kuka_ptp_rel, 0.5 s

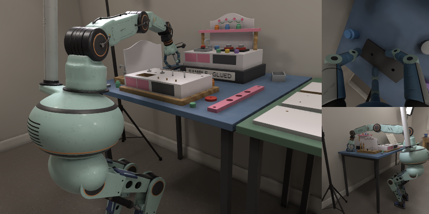R joints -23 64 30 -12 56 -158, 715 277 786, 36 3 -93, -93 -7 -36, 60, tips 0 -44 147, 31 16 147, -31 17 147. Torso joints 156. Base. Camera -485 -850 1060, 64 69 -32, 72 -70 -7

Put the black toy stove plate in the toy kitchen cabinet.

PTP_REL {A1 1.12, A2 -11.98, A3 14.22, A4 0.01, A5 -1.81, A6 2.29}
GRIP(45.1)
